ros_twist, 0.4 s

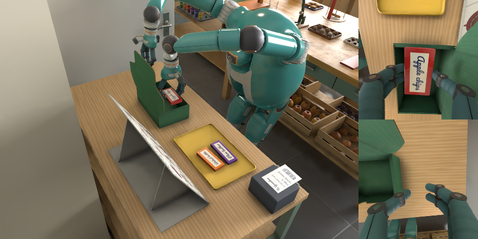R 541 -189 147, 12 -1 -99, 0 -100 1, 29, tips 0 -24 145, 12 22 147, -12 22 147. L 547 59 119, 1 1 -100, 100 0 1, 50, tips 0 34 145, 12 -33 147, -12 -33 146. Base. Camera 1040 992 888, -38 -66 -65, -87 48 2

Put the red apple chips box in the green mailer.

right_twist: {linear: {x: 0.000, y: 0.000, z: 0.000}, angular: {x: 0.00, y: 0.00, z: 0.00}}
right_gripper: {position: 0.030}
right_thumb: {thumb_x: 0.000, thumb_y: 0.000, thumb_z: 0.000}
right_index: {index_x: 0.000, index_y: 0.000, index_z: 0.000}
right_middle: {middle_x: 0.000, middle_y: 0.000, middle_z: 0.000}
left_twist: {linear: {x: 0.031, y: -0.134, z: -0.085}, angular: {x: 0.00, y: 0.00, z: 0.00}}
left_gripper: {position: 0.035}
left_thumb: {thumb_x: 0.000, thumb_y: 0.000, thumb_z: 0.000}
left_index: {index_x: 0.000, index_y: 0.000, index_z: 0.000}
left_middle: {middle_x: 0.000, middle_y: 0.000, middle_z: 0.000}
cmd_vel: {linear: {x: 0.000, y: 0.000}, angular: {z: 0.000}}
